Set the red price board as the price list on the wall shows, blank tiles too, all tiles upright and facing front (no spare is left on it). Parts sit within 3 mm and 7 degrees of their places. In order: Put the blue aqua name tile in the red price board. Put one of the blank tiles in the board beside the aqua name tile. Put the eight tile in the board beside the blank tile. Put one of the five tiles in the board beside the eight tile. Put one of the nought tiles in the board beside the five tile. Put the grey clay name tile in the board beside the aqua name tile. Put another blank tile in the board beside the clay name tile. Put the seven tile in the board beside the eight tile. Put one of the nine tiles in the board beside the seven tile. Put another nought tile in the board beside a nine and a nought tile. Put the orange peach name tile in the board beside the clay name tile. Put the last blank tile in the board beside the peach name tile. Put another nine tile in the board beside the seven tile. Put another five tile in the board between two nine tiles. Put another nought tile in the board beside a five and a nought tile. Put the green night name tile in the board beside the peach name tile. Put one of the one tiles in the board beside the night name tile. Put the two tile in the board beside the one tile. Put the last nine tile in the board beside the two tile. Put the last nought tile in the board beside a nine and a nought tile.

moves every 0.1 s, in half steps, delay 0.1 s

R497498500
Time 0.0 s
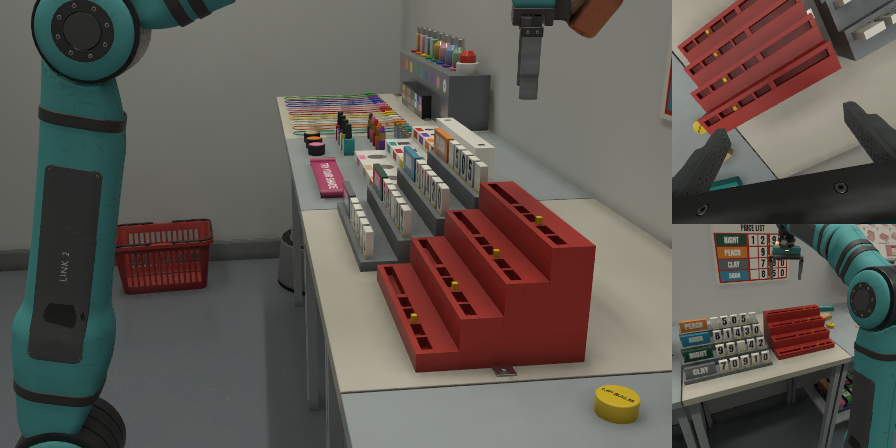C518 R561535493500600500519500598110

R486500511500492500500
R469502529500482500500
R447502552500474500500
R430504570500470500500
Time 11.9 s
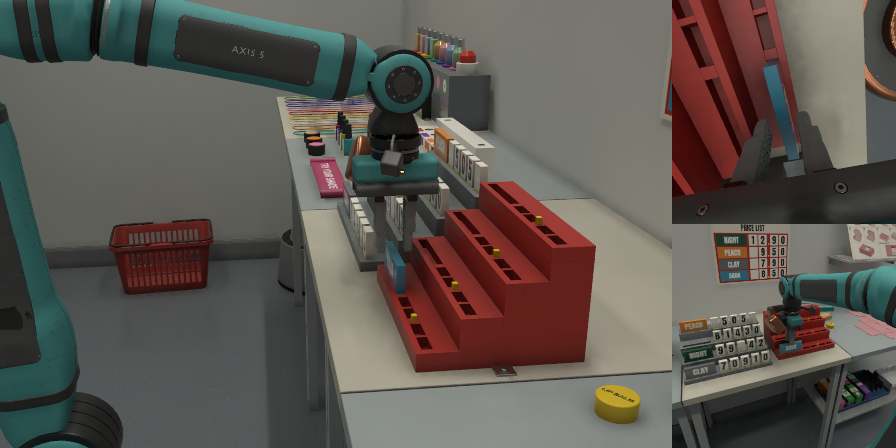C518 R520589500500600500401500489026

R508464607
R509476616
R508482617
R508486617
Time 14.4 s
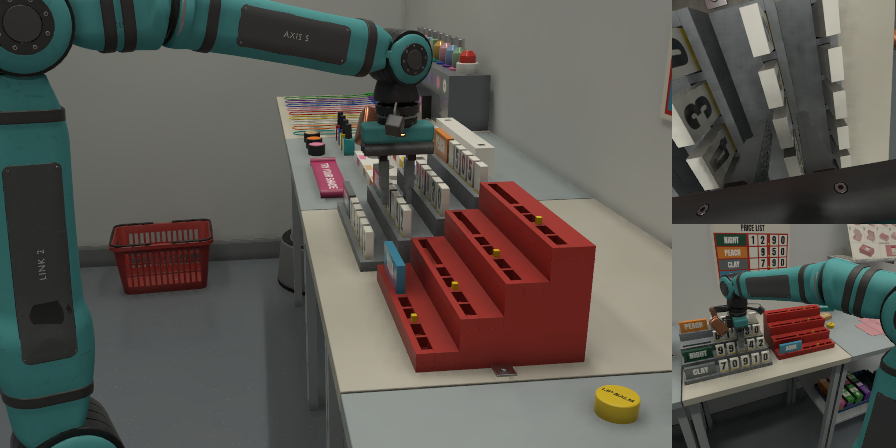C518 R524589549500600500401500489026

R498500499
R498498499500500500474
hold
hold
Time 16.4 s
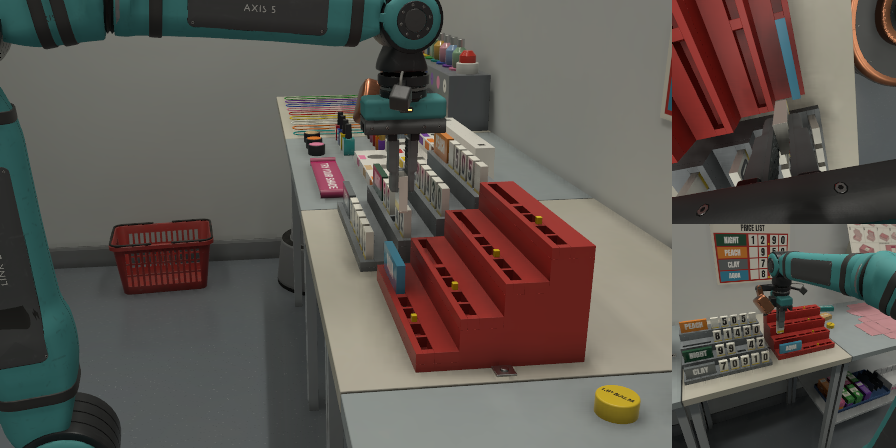C518 R523572506500600501401500489011

R494522371
R493532378
R496556407
R497576441
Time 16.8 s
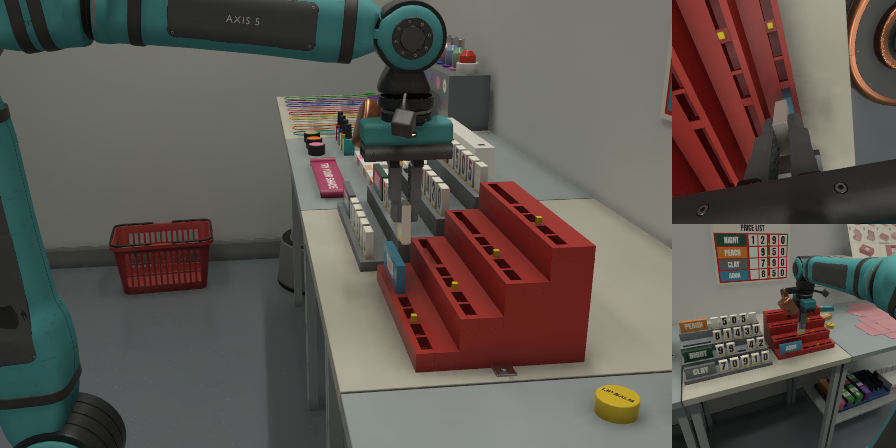C518 R522577484500600501401500489011

R499580473
R498568490
R498540499
hold
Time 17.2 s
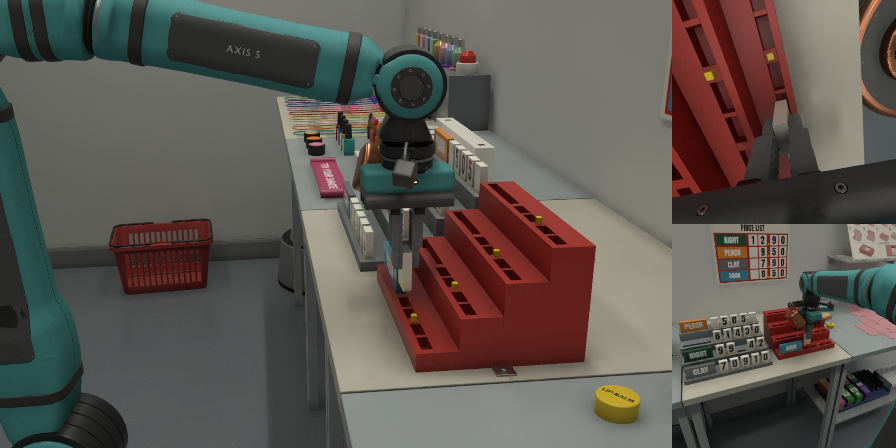C518 R522590479500600500401500489011

R497502500
hold
hold
hold
hold
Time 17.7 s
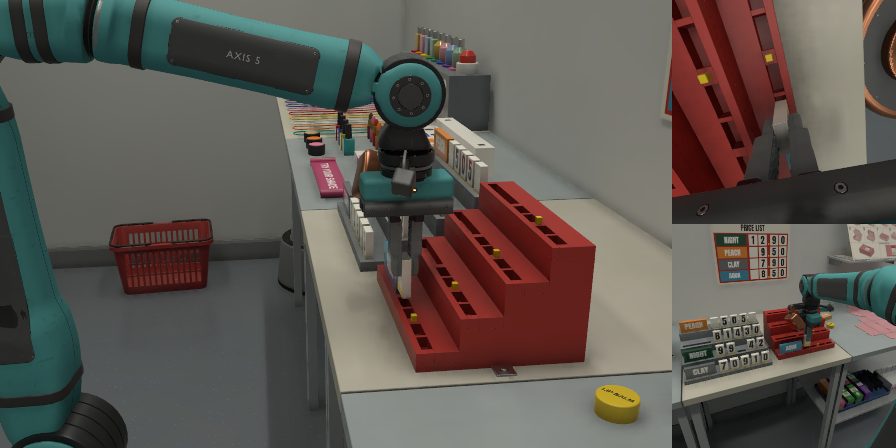C518 R522591479500600500401500489011

R499498502
hold
hold
R500498500
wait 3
R497510500
R498522499
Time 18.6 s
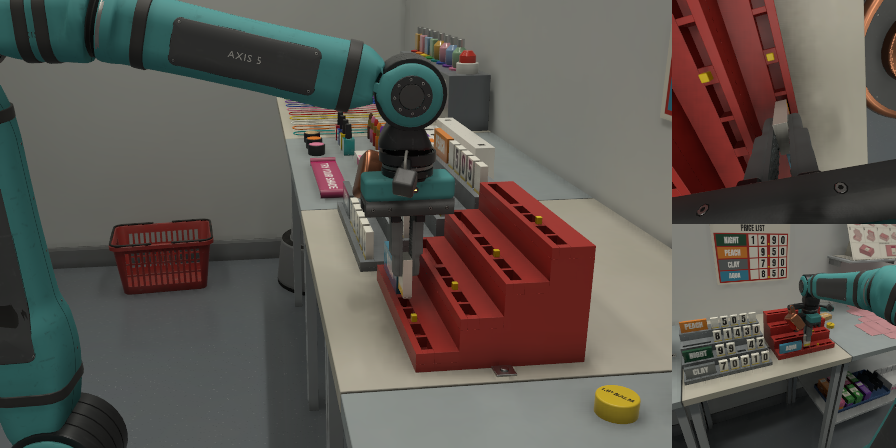C518 R522592479500600500401500489011

R498532499
R498530499
R497520500
hold
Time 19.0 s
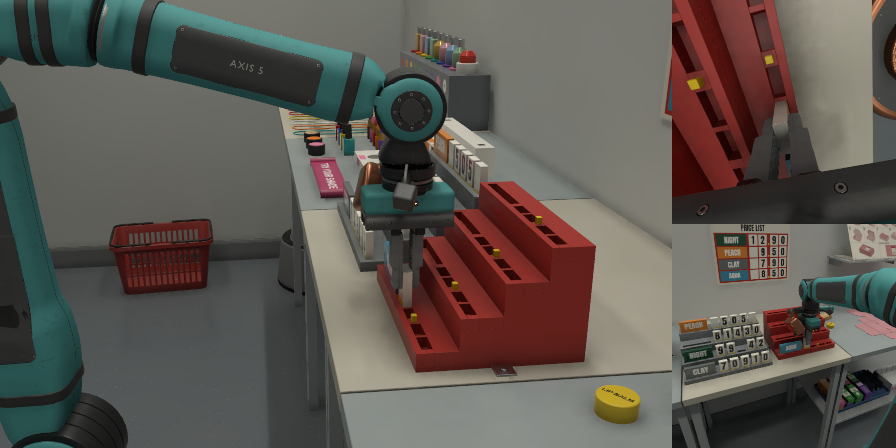C518 R522596479500600500401500489011

hold
hold
R497498500500500500515
hold
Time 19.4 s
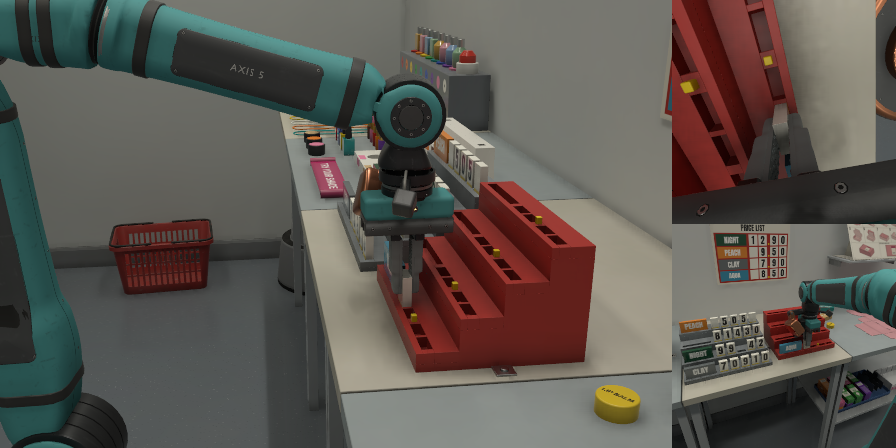C518 R522598479500600500401500489013

hold
hold
R499484502
R500458503
R502434517
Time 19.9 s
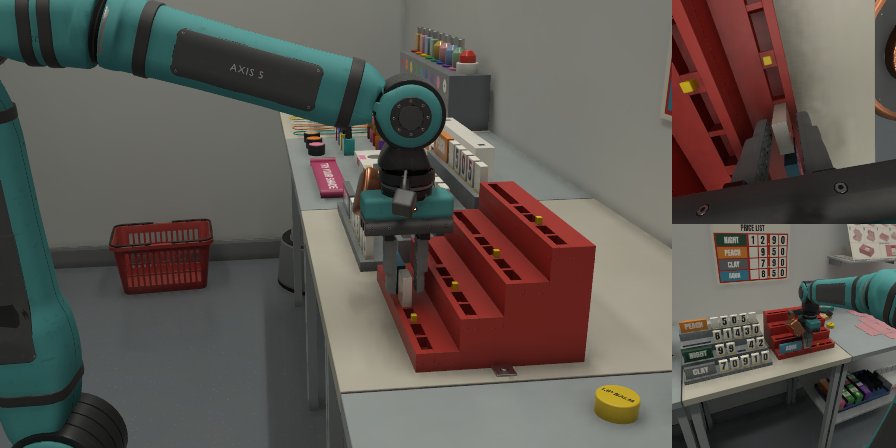C518 R522597479500600500401500489026

R506418543
R509420574
R514432599
R516448616
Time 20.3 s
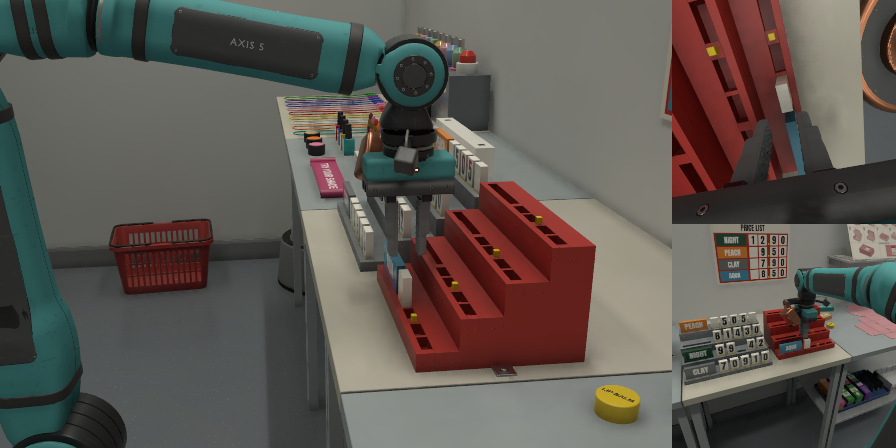C518 R523584485500600500401500489026

R519460626
R519468629
R519476629
R518482630
